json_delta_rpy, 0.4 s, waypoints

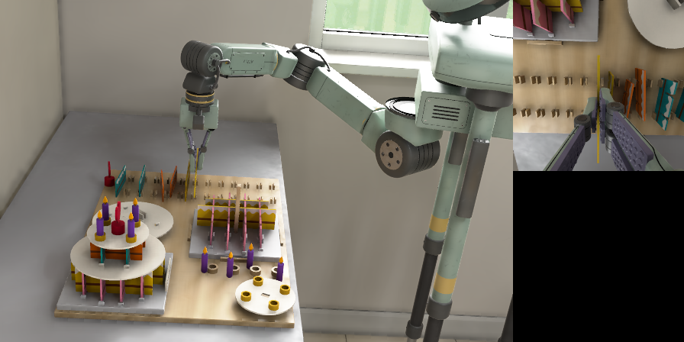R 696 92 898, 1 0 -100, 97 23 1, 2. Camera 336 1499 1570, 14 -89 -43, -98 -19 7

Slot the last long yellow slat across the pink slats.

{"arm": {"position": {"x": -47.9, "y": 53.4, "z": 72.3}, "rotation": {"roll": -0.3, "pitch": 0.4, "yaw": 27.7}, "grip": 0.00}}
